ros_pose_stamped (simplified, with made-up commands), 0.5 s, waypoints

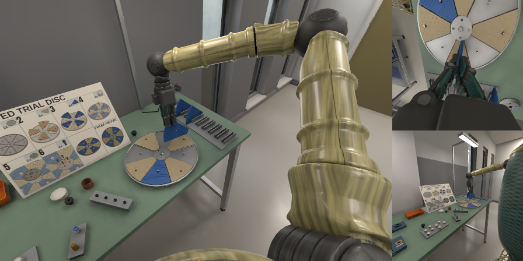R 692 -259 144, -19 1 -98, 98 1 -19, 6. Base. Head -31 41. Camera 123 -44 612, 65 -39 -65, -52 -86 0
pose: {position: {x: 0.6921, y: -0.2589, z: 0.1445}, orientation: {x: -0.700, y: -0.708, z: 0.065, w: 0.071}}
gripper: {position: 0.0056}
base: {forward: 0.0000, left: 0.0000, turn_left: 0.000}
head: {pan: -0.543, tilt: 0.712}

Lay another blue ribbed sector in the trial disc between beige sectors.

pose: {position: {x: 0.7083, y: -0.1172, z: 0.1361}, orientation: {x: -0.746, y: -0.646, z: 0.104, w: 0.124}}
gripper: {position: 0.0000}
base: {forward: 0.0000, left: 0.0000, turn_left: 0.001}
